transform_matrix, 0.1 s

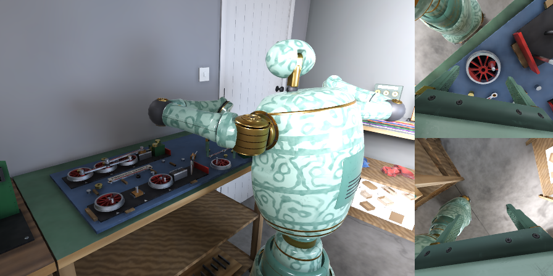R 169 -530 132, 2 -2 -100, -27 -96 1, 98. L 373 50 64, 0 1 -100, 77 64 0, 105. Base. Camera -324 817 508, 67 -66 -33, -70 -72 1
right matrix: 0.963 -0.267 0.016 0.169 -0.267 -0.964 -0.019 -0.530 0.021 0.014 -1.000 0.132; gripper: 0.098
left matrix: -0.643 0.765 0.001 0.373 0.765 0.643 0.007 0.050 0.005 0.005 -1.000 0.064; gripper: 0.105
base: 0.000 0.000 0.000

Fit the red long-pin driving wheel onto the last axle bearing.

left matrix: -0.644 0.765 0.000 0.372 0.765 0.643 0.006 0.049 0.005 0.004 -1.000 0.042
